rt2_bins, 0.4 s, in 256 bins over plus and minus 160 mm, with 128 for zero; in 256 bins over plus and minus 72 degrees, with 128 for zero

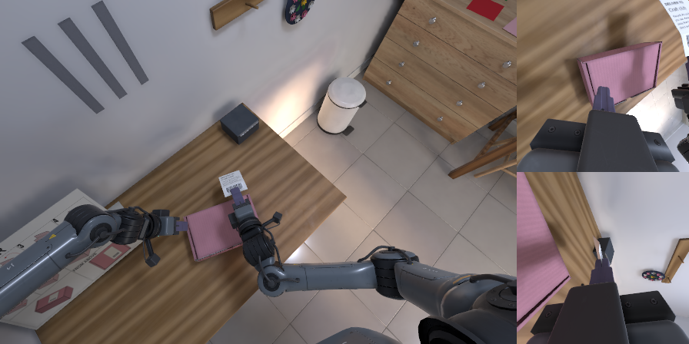R 444 -38 177, 93 0 -38, 38 -1 93, 0. L 411 152 150, -1 -41 -91, -37 -85 38, 0. Base. Camera 212 -21 927, 34 -14 -93, -38 -93 0

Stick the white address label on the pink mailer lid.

0 64 183 117 129 129 127 255 128 128 128 128 128 128 254 128 128 128
